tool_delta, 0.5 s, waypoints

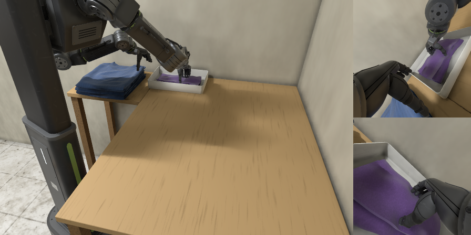R 31 584 1317, 0 100 1, 24 -1 97, 64, tips 12 2 104, 18 78 105, 3 79 105, -11 79 102, -23 79 90. L -167 485 1269, 10 98 14, -58 17 -80, 81, tips 13 11 103, 17 -89 104, 3 -90 105, -11 -90 102, -24 -88 86. Base. Camera 612, 0 54 84, 100 0 0

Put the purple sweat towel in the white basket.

R500500501500500500516t501489499i500507500m500507500r500504500l499504498 L500500500500500500499t499499499i500500500r500500500l500500500 B500500500
